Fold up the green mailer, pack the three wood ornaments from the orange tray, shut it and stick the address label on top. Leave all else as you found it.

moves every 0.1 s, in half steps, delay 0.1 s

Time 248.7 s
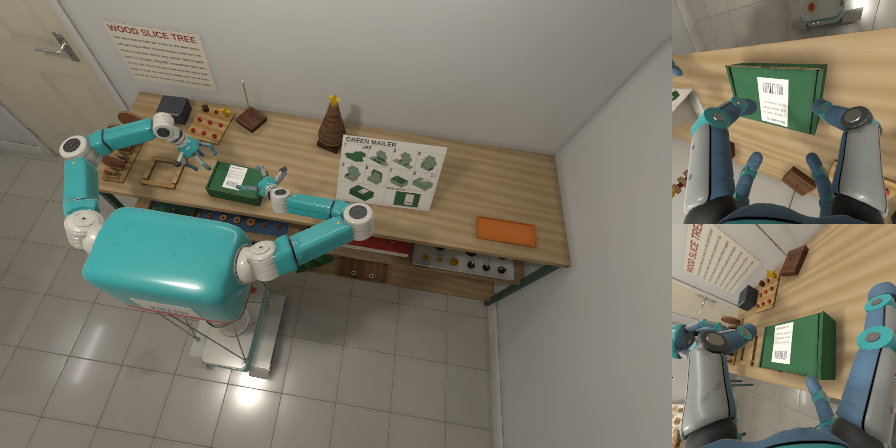C563 R441795443451548573511586451079t500454623i596500608m500546623r404500608e532751377 L381793465541591498423533445080t500547623i547500623m500454623r453500623e293754438

hold
hold
hold
hold
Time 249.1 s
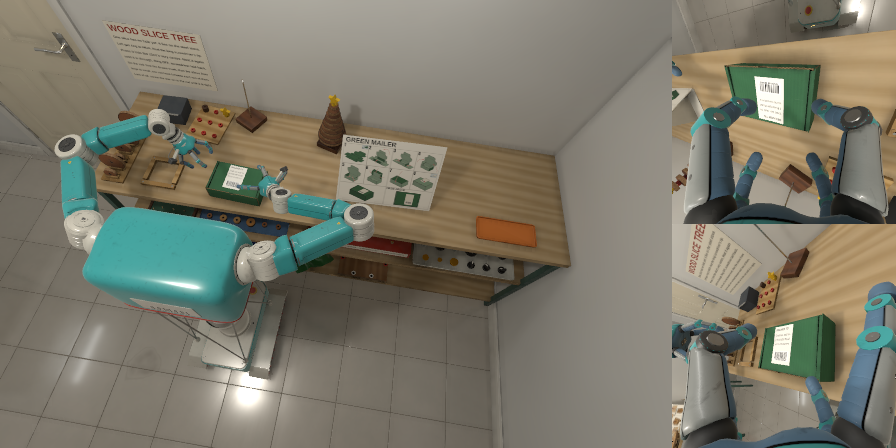C563 R441795443451547573512587452079t500454623i596500608m500546623r404500608e532752377 L381793465541591498423533445080t500547623i547500623m500454623r453500623e293754438

R499498497
R497496496
R497496496
hold
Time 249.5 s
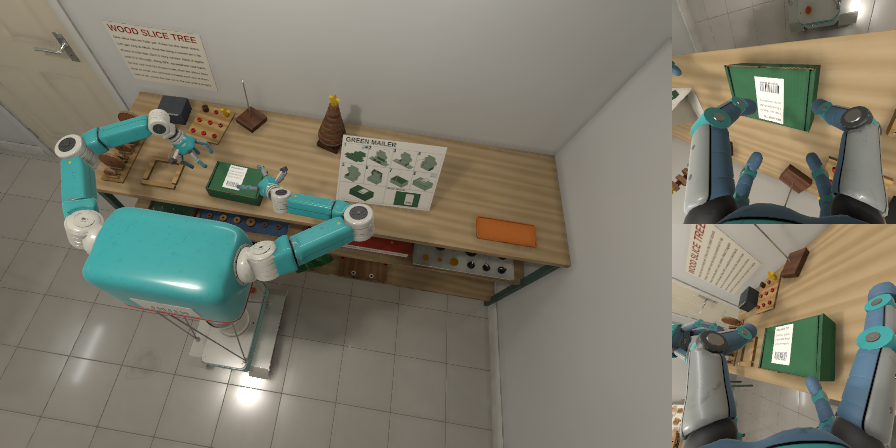C563 R440795443451547573512587452079t500454623i596500608m500546623r404500608e532752377 L381793465541591498423533445080t500547623i547500623m500454623r453500623e293754438

hold
hold
hold
hold
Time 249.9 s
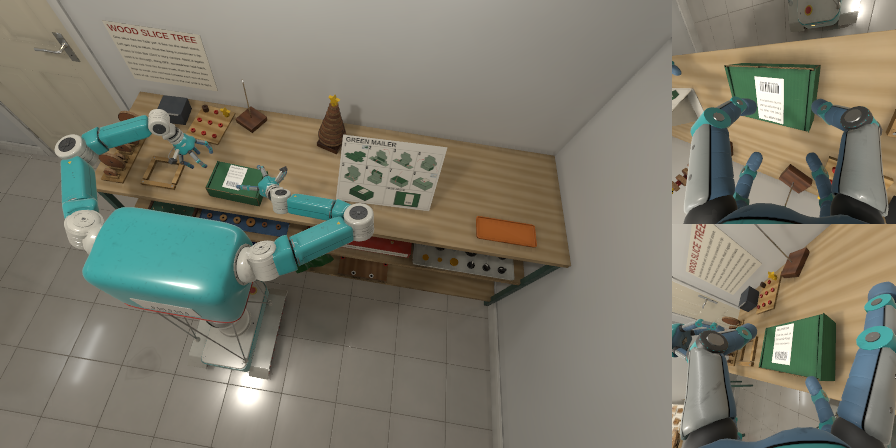C563 R440795443451547573512587452079t500454623i596500608m500546623r404500608e532752377 L381793465541591498423533445080t500547623i547500623m500454623r453500623e293754438

hold
hold
hold
hold
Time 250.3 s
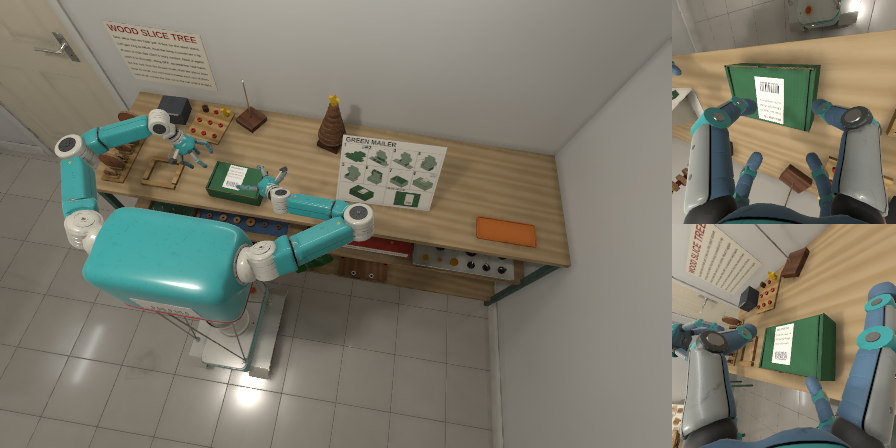C563 R440795443451547573512587452079t500454623i596500608m500546623r404500608e532752377 L381793465541591498423533445080t500547623i547500623m500454623r453500623e293754438

hold
hold
hold
hold
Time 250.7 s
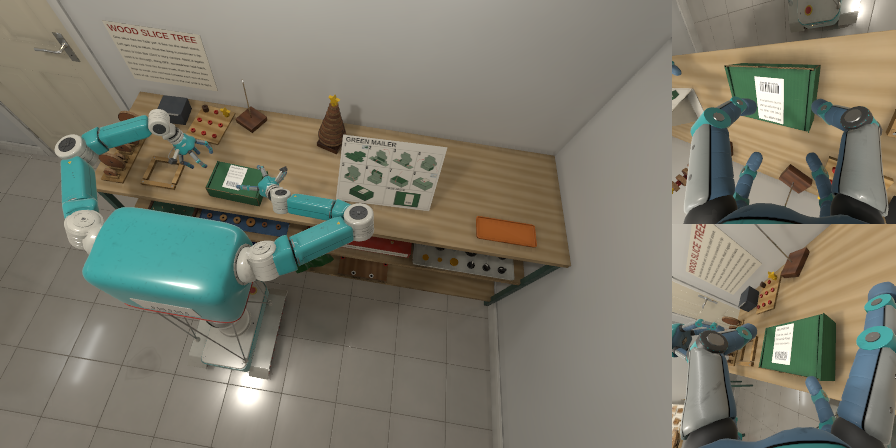C563 R440795443451547573512587452079t500454623i596500608m500546623r404500608e532752377 L381793465541591498423533445080t500547623i547500623m500454623r453500623e293754438

hold
hold
hold
hold
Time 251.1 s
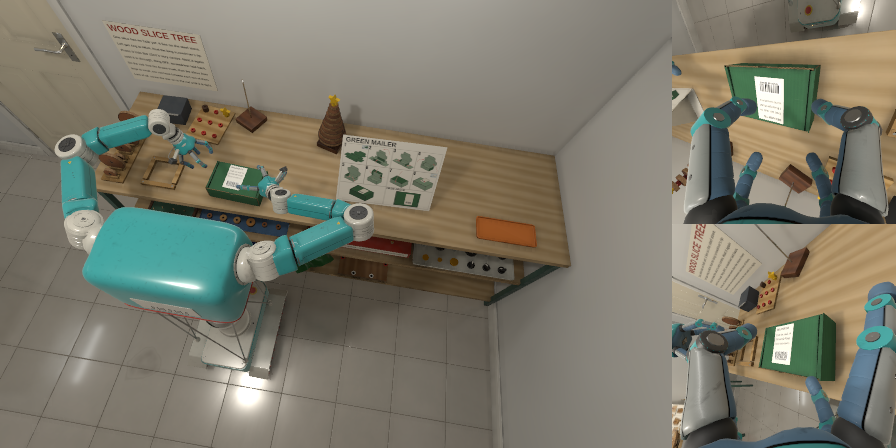C563 R440795443451547573512587452079t500454623i596500608m500546623r404500608e532752377 L381793465541591498423533445080t500547623i547500623m500454623r453500623e293754438

done
